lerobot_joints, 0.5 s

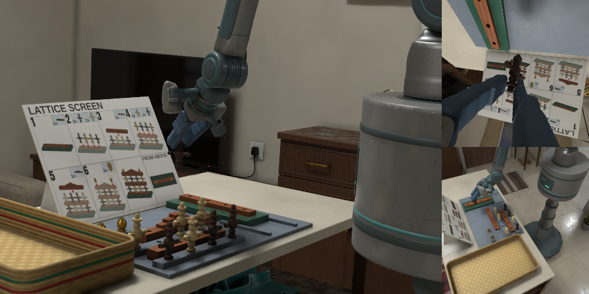R joints 10 57 108 16 -30 -5, 684 -149 1055, 65 -26 -71, 38 93 1, 17. Torso joints 471. Base. Camera -258 1245 1329, 50 -85 -17, -86 -51 5
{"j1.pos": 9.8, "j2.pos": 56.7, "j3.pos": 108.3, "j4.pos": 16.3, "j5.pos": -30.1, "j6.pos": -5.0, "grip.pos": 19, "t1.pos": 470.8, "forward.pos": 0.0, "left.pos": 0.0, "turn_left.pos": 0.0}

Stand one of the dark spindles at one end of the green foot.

{"j1.pos": 11.4, "j2.pos": 63.9, "j3.pos": 91.8, "j4.pos": 56.6, "j5.pos": -26.8, "j6.pos": -29.2, "grip.pos": 0, "t1.pos": 470.8, "forward.pos": 0.2, "left.pos": -0.2, "turn_left.pos": 0.0}
